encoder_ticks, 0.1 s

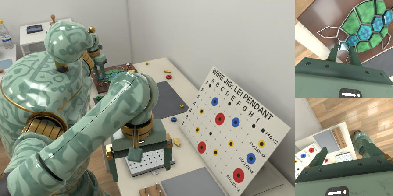R joints 167 68 -117 101 -129 156 -138, 419 -399 314, 0 1 -100, -97 -26 -1, 110. L joints -47 24 88 131 135 -138 -88, 127 532 37, 13 -5 -99, 90 -42 14, 34. Torso joints 191. Base. Camera 473 -843 812, -6 83 -56, 100 3 -5
3948,2823,722,3198,578,3827,479,110,1518,2319,3044,3540,3578,481,1047,34,191,0,0,2048

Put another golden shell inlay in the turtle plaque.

3948,2823,723,3198,578,3827,479,110,1489,2344,3064,3541,3597,499,1074,34,191,0,0,2048
